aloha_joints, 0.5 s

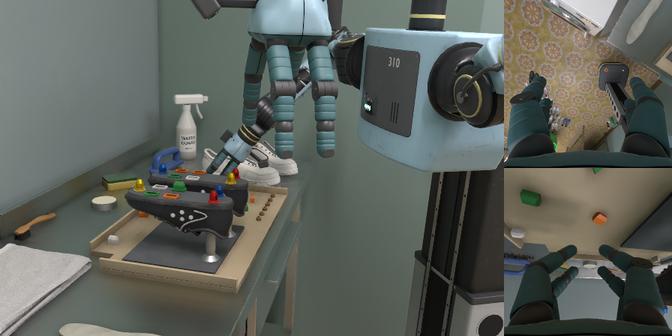R joints 72 110 -111 137 21 -44 -12, 359 -431 1003, 57 -20 -80, 31 95 -2, 29, tips 18 -23 131, 19 23 131, -19 23 131, -19 -23 131. L joints -11 129 20 93 -52 93 -75, 429 388 1312, 0 0 -100, 0 -100 0, 112, tips 19 66 131, 19 -66 131, -19 -66 131, -19 66 131. Torso joints 839. Base. Camera 574 853 1413, -23 -93 -28, -97 23 3
[-0.193, 2.245, 0.356, 1.619, -0.904, 1.629, -1.311, 1.00, 0.019, 0.066, 0.131, 0.019, -0.066, 0.131, -0.019, -0.066, 0.131, -0.019, 0.066, 0.131, 1.258, 1.925, -1.934, 2.391, 0.374, -0.770, -0.217, 0.26, 0.018, -0.023, 0.131, 0.019, 0.023, 0.131, -0.019, 0.023, 0.131, -0.019, -0.023, 0.131, 0.839, 0.000, 0.000, 0.000]

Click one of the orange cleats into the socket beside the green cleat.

[-0.185, 2.242, 0.353, 1.626, -0.906, 1.630, -1.308, 1.00, 0.019, 0.066, 0.131, 0.019, -0.066, 0.131, -0.019, -0.066, 0.131, -0.019, 0.066, 0.131, 1.261, 1.330, -2.203, 2.264, 0.029, -1.565, 0.778, 0.26, 0.018, -0.022, 0.131, 0.019, 0.023, 0.131, -0.019, 0.023, 0.131, -0.019, -0.023, 0.131, 0.839, 0.000, 0.000, 0.000]
